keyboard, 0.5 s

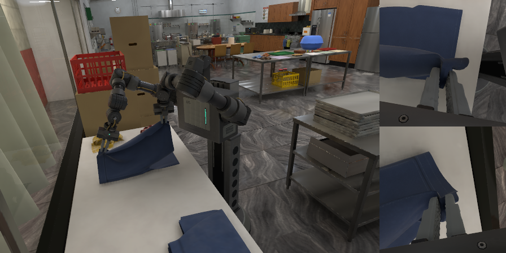R -514 619 1164, -40 91 -12, -87 -42 -27, 10. L -180 516 1293, -12 93 36, 96 1 29, 11. Base. Camera 1604, -2 40 92, 100 5 0

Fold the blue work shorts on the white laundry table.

R> d25 s55 q5 x4 L> d12 r1 s26 q5 x6 B 0 0 -5.3
